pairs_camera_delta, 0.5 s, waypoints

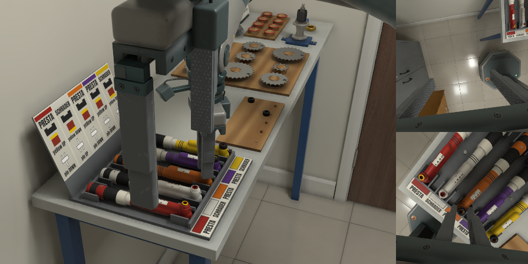R 16 75 1079, 0 85 53, -21 -51 83, 25. L -22 21 515, 0 85 53, 38 -49 79, 128. Base. Camera 1542, 1 -85 -53

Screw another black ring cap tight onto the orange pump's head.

R: position x=+0 y=+0 z=+0 rotation rx=+0.0 ry=-0.9 rz=-0.3 grip=-12 | L: rotation rx=+0.0 ry=+0.0 rz=+0.1 | base forward=+0 left=+0 turn_left=+0.0
